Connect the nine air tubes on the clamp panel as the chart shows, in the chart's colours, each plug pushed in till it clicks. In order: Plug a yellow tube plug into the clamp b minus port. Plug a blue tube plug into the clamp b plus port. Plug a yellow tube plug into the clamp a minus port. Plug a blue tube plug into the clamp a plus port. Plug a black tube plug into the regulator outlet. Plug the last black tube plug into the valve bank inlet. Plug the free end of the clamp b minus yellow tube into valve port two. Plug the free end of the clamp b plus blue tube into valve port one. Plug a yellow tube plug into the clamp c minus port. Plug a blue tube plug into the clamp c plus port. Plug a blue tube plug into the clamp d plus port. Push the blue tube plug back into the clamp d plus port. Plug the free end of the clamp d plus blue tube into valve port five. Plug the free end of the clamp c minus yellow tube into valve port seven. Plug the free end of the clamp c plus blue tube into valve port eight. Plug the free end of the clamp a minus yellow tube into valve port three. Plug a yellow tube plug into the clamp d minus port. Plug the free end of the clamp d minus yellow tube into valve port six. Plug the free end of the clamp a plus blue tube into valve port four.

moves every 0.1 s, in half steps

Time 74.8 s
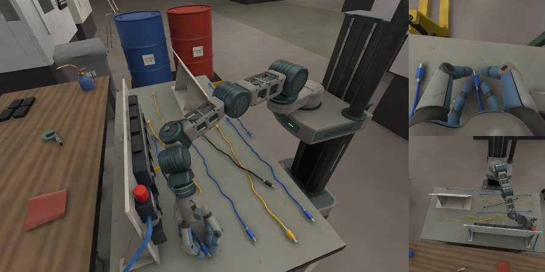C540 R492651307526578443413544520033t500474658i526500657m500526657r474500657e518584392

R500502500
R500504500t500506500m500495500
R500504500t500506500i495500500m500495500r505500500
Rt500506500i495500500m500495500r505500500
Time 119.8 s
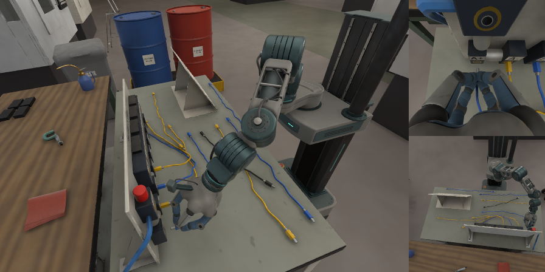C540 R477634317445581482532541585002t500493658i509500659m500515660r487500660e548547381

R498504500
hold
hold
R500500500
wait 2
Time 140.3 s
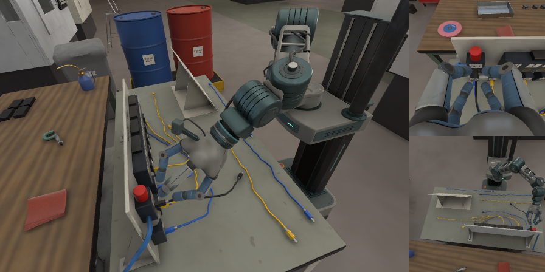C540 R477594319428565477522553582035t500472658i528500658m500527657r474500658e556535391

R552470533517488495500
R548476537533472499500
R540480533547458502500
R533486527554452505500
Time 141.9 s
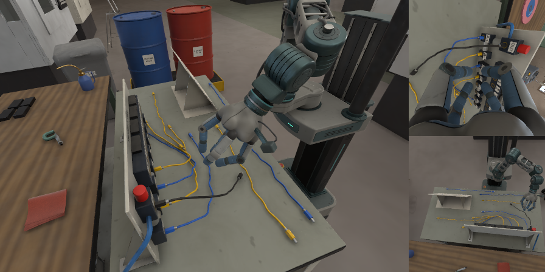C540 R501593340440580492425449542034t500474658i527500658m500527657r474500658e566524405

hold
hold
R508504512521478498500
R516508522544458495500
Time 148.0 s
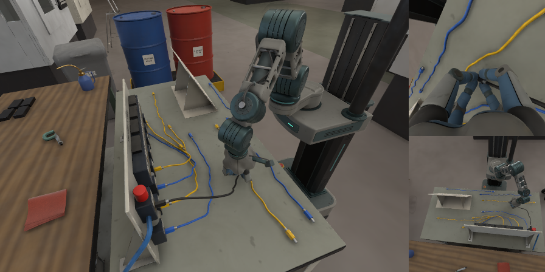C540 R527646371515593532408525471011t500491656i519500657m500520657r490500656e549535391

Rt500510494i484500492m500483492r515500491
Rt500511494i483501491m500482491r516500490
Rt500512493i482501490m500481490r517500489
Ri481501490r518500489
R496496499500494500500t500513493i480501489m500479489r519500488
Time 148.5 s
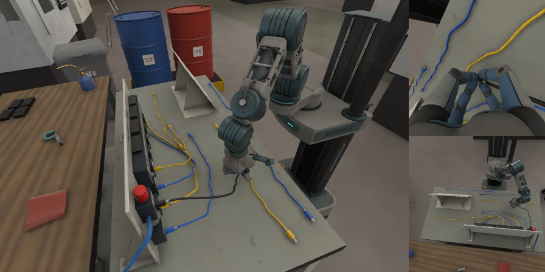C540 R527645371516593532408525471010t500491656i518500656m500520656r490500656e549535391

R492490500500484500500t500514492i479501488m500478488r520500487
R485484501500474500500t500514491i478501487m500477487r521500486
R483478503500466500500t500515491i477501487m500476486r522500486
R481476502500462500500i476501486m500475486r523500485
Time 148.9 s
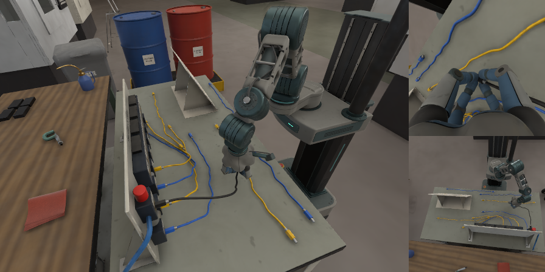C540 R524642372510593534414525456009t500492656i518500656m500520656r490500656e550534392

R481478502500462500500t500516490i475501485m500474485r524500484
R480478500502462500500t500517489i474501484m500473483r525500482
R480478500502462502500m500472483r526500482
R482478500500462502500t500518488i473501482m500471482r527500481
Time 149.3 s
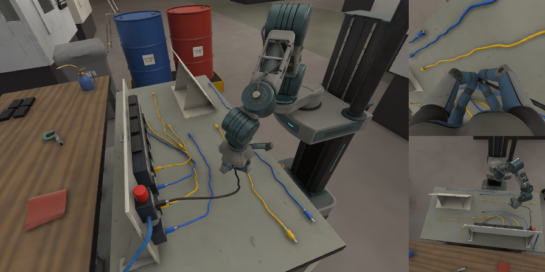C540 R519637372500593536430525433009t500492656i518500656m500519656r490500655e553532394

R481478502500462500500i472501482m500470481r527500480
R481478502500462500500t500519487i471501481m500469480r528500479
R480478500502462500500t500520487i470501480m500468479r529500478
R482476500502462500500t500520486i469501479m500468478r530500477
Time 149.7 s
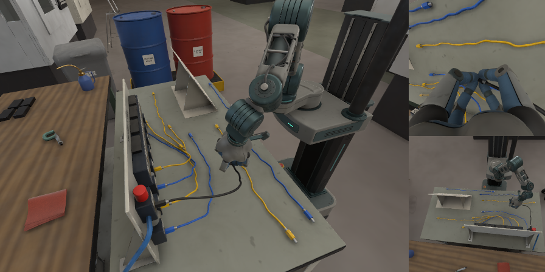C540 R515633372490593534451525417008t500492656i518500656m500519656r491500655e555530396

R480476496502462500500t500521485i468501478m500467477r531500476
R481474494502462502500i467501477m500466476r532500475
R480470490504462503500t500522485i467501477m500465476
R479466485507462506500i467501477
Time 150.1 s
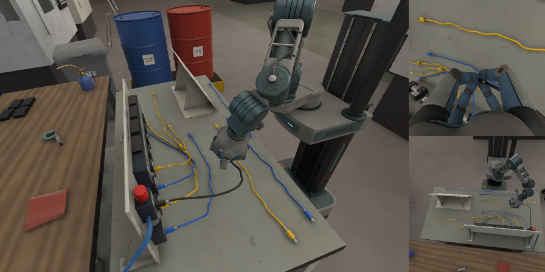C540 R511627371480593531476526407008t500492655i518500656m500519656r491500655e557529399

R478466479509462506500i467501477
R479466475509464508500i467501477
R476464477509464508500i467501477
R474464476508462510500i467501477
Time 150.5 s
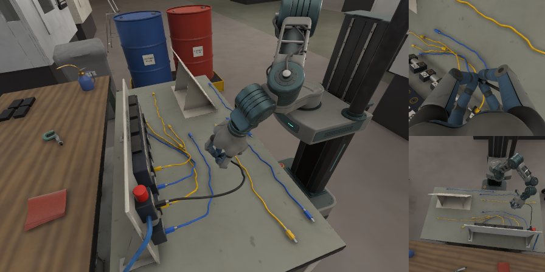C540 R505619366468590529500531405008t500492655i518500656m500519656r491500655e560529397

R470468475506462509500i467501477
R468470475506464509500i467501477
R467470475506464511500i467501477
R465472474504464511500i467501477
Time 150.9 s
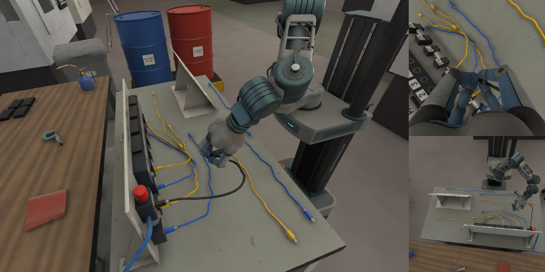C540 R499613361456587524521536409008t500492655i518500656m500519656r491500655e561528397

R463474474504464511500i467501477
R460476475504464511500i467501477m499466476
R459478473502462511500i467501477m499465476
R456478474501462513500i467501477m499465476
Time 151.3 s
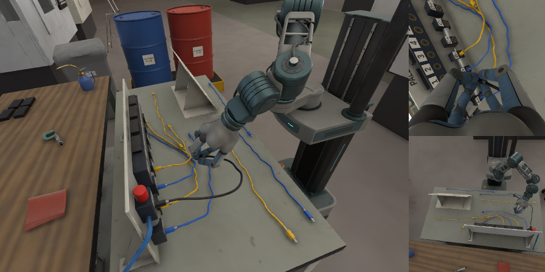C540 R490608355444582511544541420008t500492655i518500656m500519656r491500655e560527399

R454480476499464512500i467501477m499465476
R452482474499464512500i467501477m499465476
R450484473498462510500i467502477m499465476
R448486475498462510500i467502477m499465476
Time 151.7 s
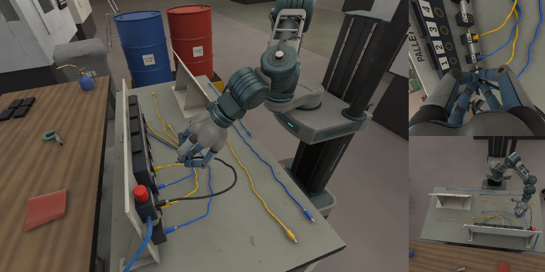C540 R480604349436577495560546434008t500492655i518500656m500519656r491500655e557527404

R446486476498464512500i467502477m499465476
R455494478496470509500i467502477m499465476
R470508486497480505500i467502477m499465476
R485514495498490502500i467502477m499465476
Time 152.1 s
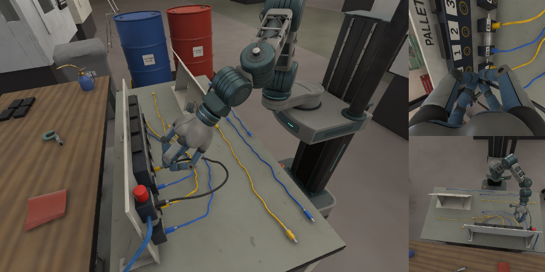C540 R470602344434573481569549447008t500492655i518500656m500519656r491500655e553527407

R493512496498494502500t500520487i470502480m499468479r530500478
R496506499t500515491i477502486m499475485r523500484
R498504500i477502486m499475485
Ri477502486m499475484
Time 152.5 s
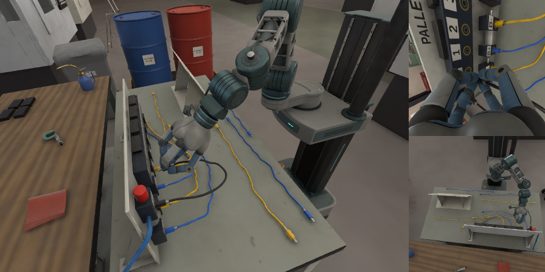C540 R469604343434572478570549449009t500492656i518500656m500519656r490500655e552528408

Ri477502486m499475484
Ri477502486m499475485
Ri477502486m499475485
Ri477502486m499475485
Ri477502486m499475485
Ri477502486m498475484
R498500500i477502486m498475484
R488504498500498502500i477502486m498475485
R478508495499498504500i477502486m498475485
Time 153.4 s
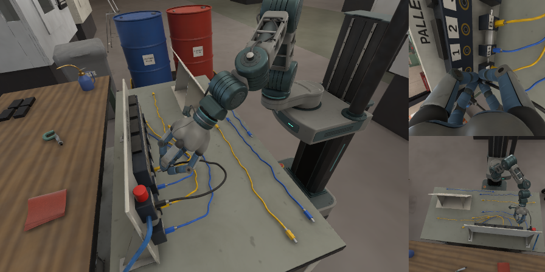C540 R468605343434572478570549449009t500492656i518500656m500519656r490500655e551528407

R475506495499500504500i477502486m498475485
R477504493499500504500i477502486m498475485
R481500494i477502486m498475485
R483500494i477503486m498475485
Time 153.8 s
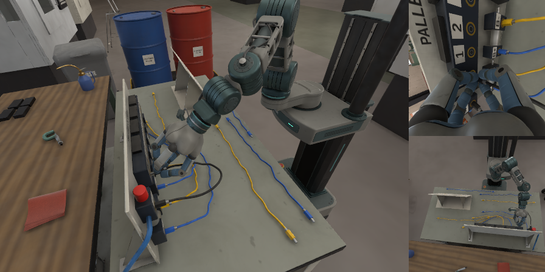C540 R464606342432570478570551449009t500492656i518500656m500519656r490500655e549530405

R486498497t500516490i475502485m498473484r525500483
Rt500519488i471502482m498470481r528500480
Rt500521485i468502478m498466477r531500476
Rt500522485i467502477m498465476r532500475
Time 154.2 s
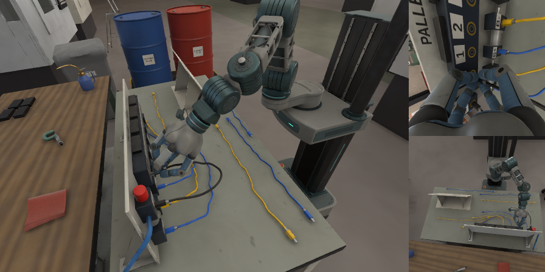C540 R464605342433571478570550449008t500492655i518500656m500519656r491500655e549530405

Ri467502477m498465476
Ri467502477m498465475
R487500495i467502478m498465476
R483500494i467502478m498465476
R479500494i467502477m498465476
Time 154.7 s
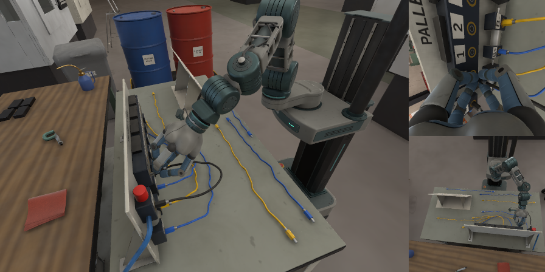C540 R464605342433571478570550449008t500492655i518500656m500519656r491500655e548530405

R473498492498500500500i466500476m500466477
R471498492
R471500492496502507500
R481502494495502513500
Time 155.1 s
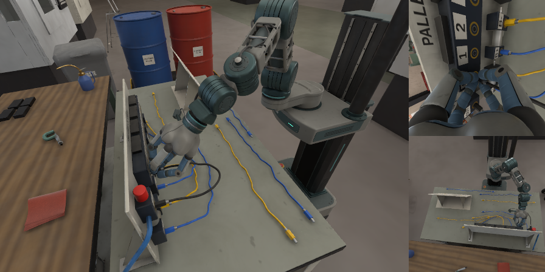C540 R462605341432570478569551449008t500492655i518500656m500519656r491500655e547531404

R487502495492500517500r532500475
R487502495492500517500
R489502496494500517500
R495500497495500513500
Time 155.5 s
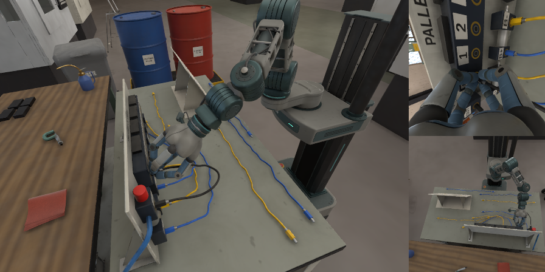C540 R461606341425562475564556447008t500492655i517500656m500519656r491500655e549531404

R500498500
R504498501497500504500
hold
Rt500520487i469500479m500468479r529500478
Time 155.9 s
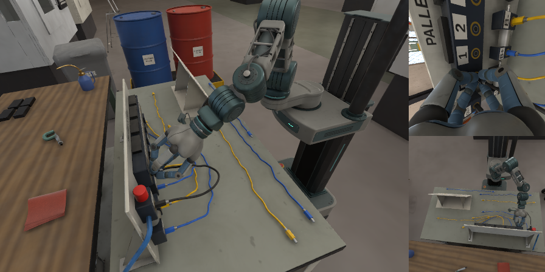C540 R461606341424560475562557446008t500492655i517500656m500519656r491500655e549531404

Rt500520486i468500478m500467478r530500476
Rt500522485i467500477m500466477r532500475
Rt500517489i474500483m500473483r525500482
R500498500t500506497i491500496m500490496r509500495
Rt500499500i501500500m500501500r499500500
Rt500497500i503500500m500503500r497500500
R502500500t500496499i504500499m500504499r495500499
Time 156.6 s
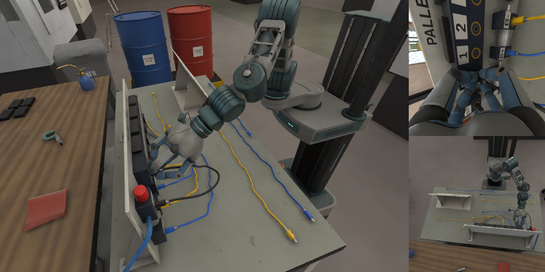C540 R462606341424560474562557446013t500490656i520500657m500522657r489500656e549531404

Rt500486501i511500500m500511500r487500501
R504500501t500486502i513500501m500512501r488500502
R505496503t500488502i508500501m500505501r488500502
R503490505t500490502i499500500m500497500r490500502
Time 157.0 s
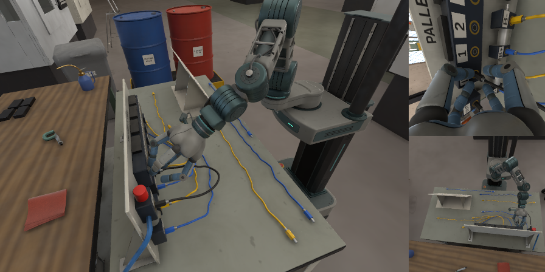C540 R463605341424560474563557446035t500478656i532500657m500532657r478500656e550530404

R507484506t500492502i494500500m500494500r492500502
R513476507t500501500i496500499m500496499r503500500
R523466507t500510496i489500495m500489495r515500494
R531460509t500517492i481500490m500481490r525500488
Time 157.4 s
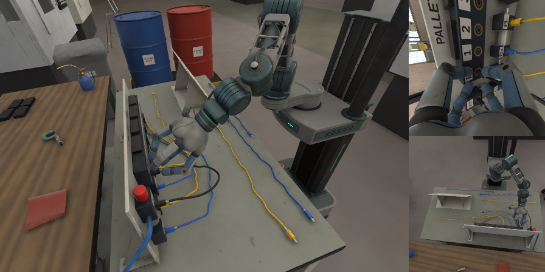C540 R466600342424559474562557446029t500477656i526500656m500525656r478500656e553528408

R537460500503500496500t500497502i501500502m500501502r496500502
R539460488503500495500
R548458477504500493500
R550454476502502492500t500496501r493500502
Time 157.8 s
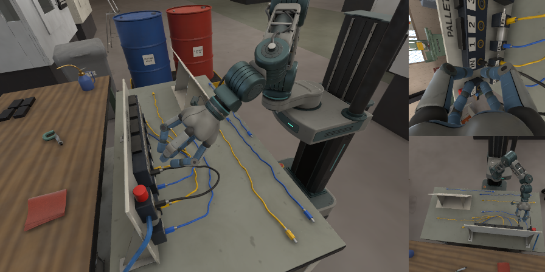C540 R473593341425562475564556447029t500476657i524500656m500523656r478500656e558524410

R543462480501502494500
R527474487
R516484493502500498500
R509490496500500498500
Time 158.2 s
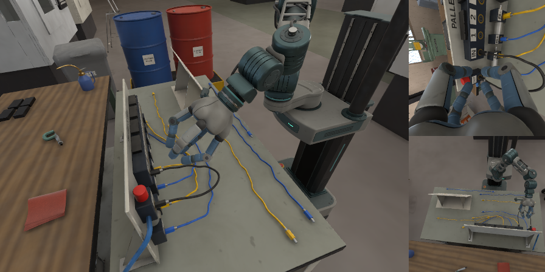C540 R481586338428565476566554447033t500474658i526500657m500526658r474500657e562523410

R505496497500500498500
hold
R500500500
hold
hold
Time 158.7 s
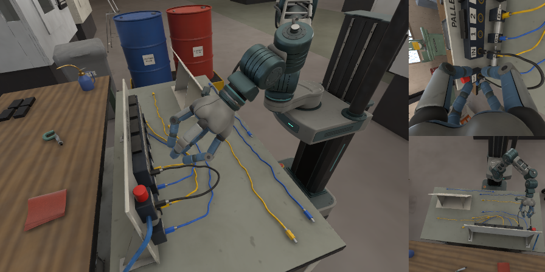C540 R482585337428565476566554447033t500473658i526500657m500526658r474500657e562523410

R497506532500506500500t500505500i495500500m500495500r505500500
R493512564500510498500
R487514589500514498500t500506500i495500500m500494500r505500500
R485518601500516498500t500506500i495500500m500494500r505500500
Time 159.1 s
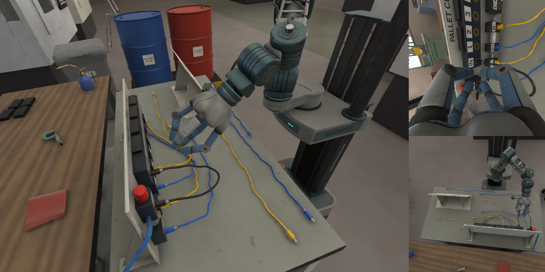C540 R480587349427566481563553443024t500479658i522500657m500521658r478500657e563522416

R484522605501518496500t500506500i495500500m500495500r505500500
R484522605501518496500t500506500i495500500m500494500r505500500
R482524605501520496500t500506500i495500500m500494500r505500500
R479526602501520496500i495500500m500495500r505500500
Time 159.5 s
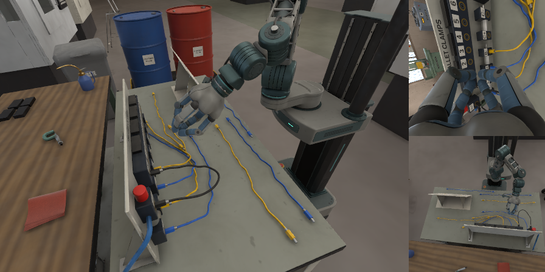C540 R477592371427567490556552436009t500486658i516500658m500514658r484500658e563520427

R474526603501520496500t500501500i497500500m500499500r503500500
R474528603500520498500t500505497i493500496m500492496r507500496
R473530601500520498500t500501500i497500500m500499500r503500500
R470532596501520496500i498500500e482502529
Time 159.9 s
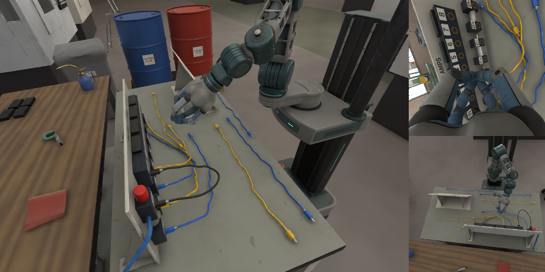C540 R472598392427568501547551428003t500489657i512500657m500511657r487500657e562519434

R468534595501520496500
R465538597501520496500
R462540592500520498500
R461542590500520498500
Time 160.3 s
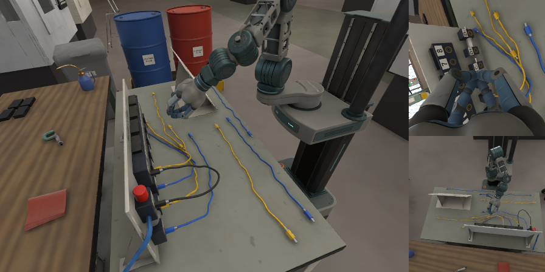C540 R464606413430570511538550422005t500488658i513500658m500512658r487500658e556520438

R457544589500522498500
R455546587498522498500
R452548582498522498500
R451550580498522498500
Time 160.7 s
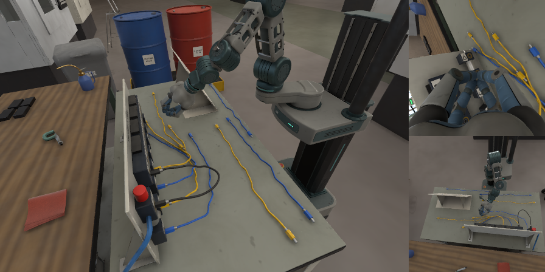C540 R456614429433571521527549417005t500488658i513500658m500512658r487500658e546523438

R447554577498522498500
R444556574498522498500
R440556569498522498500
R442554563498520498500
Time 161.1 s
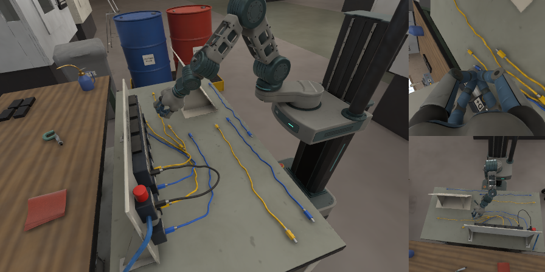C540 R443627447440573532513548413005t500488658i513500658m500512658r487500658e531531438

R451546549500516498500
R464532533500512500500
R480516518
R491506506500502500500
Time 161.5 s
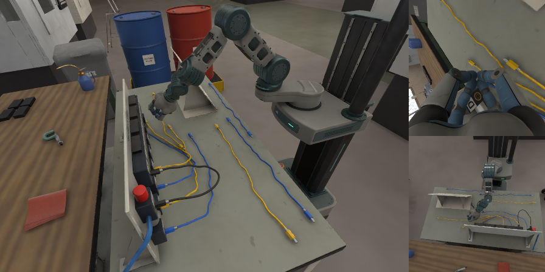C540 R435635455444574537505548412005t500488658i513500658m500512658r487500658e522538439

R495502503500502500500
hold
hold
R500500500
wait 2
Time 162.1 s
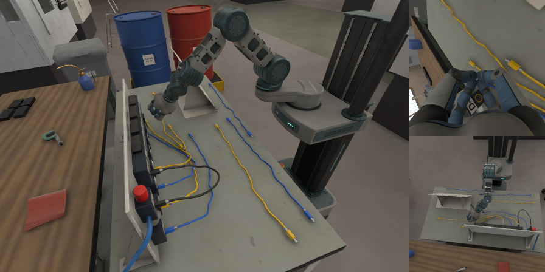C540 R435635456444574537504548412005t500488658i513500658m500512658r487500658e521539439

hold
R490514520498500498500t500506499i494500499m500494499r507500499
R481530541
R475542560497500495500i494500499m500494499
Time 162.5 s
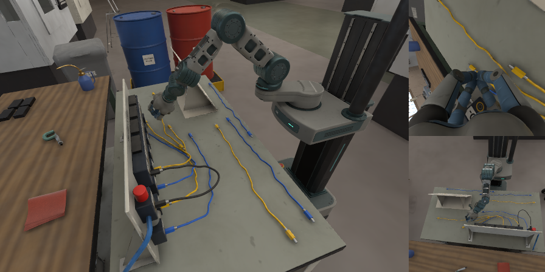C540 R432640461445575537505547412002t500490659i512500659m500511659r488500660e519541441

R474542558t500506497i492500496m500492496r509500495
R474538554496500497500t500515492i480500488m500479488r522500487
R477536540t500524485i467500477m500467477r534500476
R480532528t500529480i460500468m500460468r541500467
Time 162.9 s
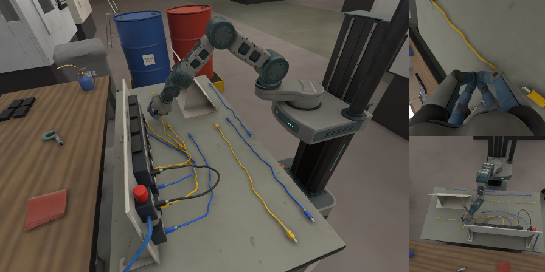C540 R427648472447577535506545411000t500492658i510500658m500509658r490500659e513547449

R482530517m500461468
R488528508500500500500
R497524505
R517514506
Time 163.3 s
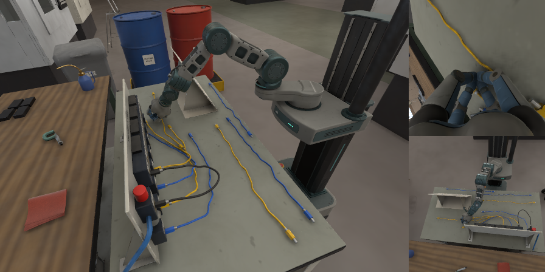C540 R425653473447577535506545411000t500492658i510500658m500508658r490500659e509552450

R536504512
R548500516
R550500517
R546500514
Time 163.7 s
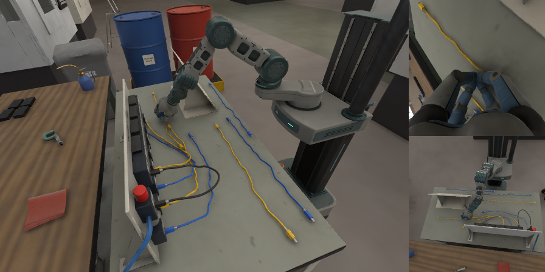C540 R435653476447577535506545411000t500492658i510500658m500508658r490500659e512548452

R540496513
R523474509
R508452500500498500500
R498456479502488502500
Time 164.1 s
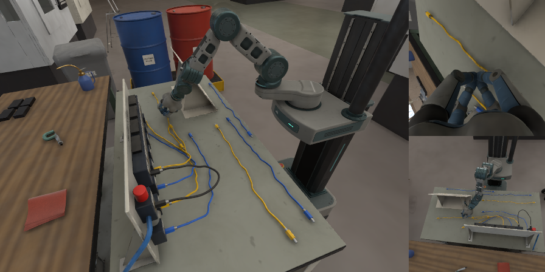C540 R439647477446577535507545411000t500492658i510500658m500508658r490500659e517542453

R496476460504478503500
R495492448503472505500
R493498443503470507500
R495502446502470509500
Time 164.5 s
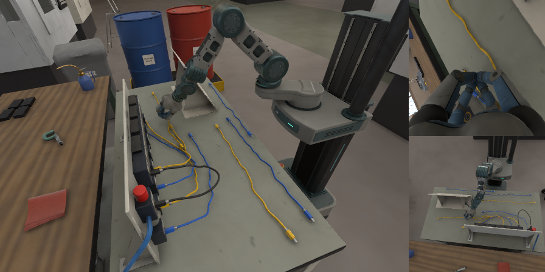C540 R438645466437574525523548415000t500492658i510500658m500508658r490500659e520539452

R493504445502468509500
R495502444502468509500
R495502444502468509500
R495502444500468508500
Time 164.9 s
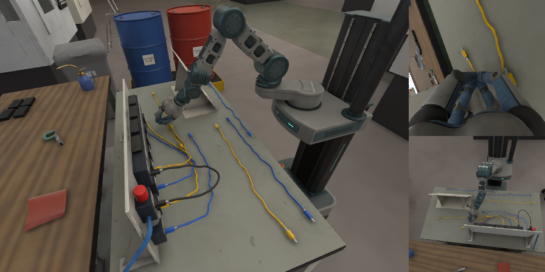C540 R436645455429570512537551422000t500492658i510500658m500508658r490500659e520539451

R495502446500468508500
R495502448500468510500
R493502445500468510500
R495502446498468508500
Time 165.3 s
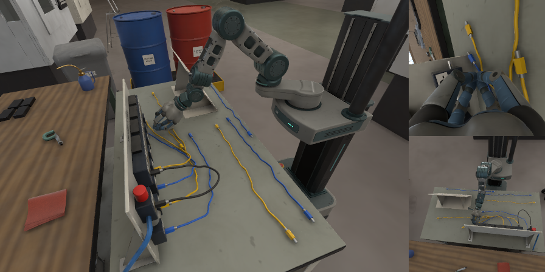C540 R435646442424564494551555434000t500492658i510500658m500508658r490500659e520541452

R495502446498468508500
R494502450496470507500
R490506451496472507500
R485518464497480505500
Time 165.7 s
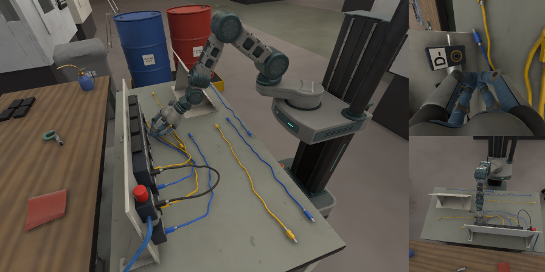C540 R433647431423560477561557445000t500492658i510500658m500508658r490500659e518544455

R480530479
R484532490
R495528497
R521516506500506500500
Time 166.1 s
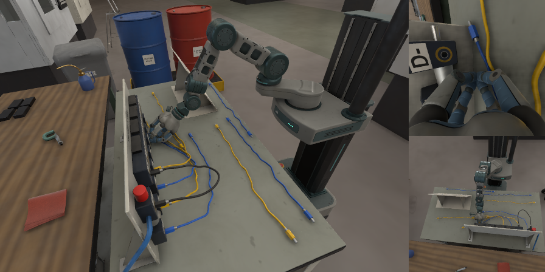C540 R431653429423559475562557445000t500492658i510500658m500508658r490500659e514550455

R544506513500512500500
R556500514500516500500
R556500516500518500500
R554502515500516500500
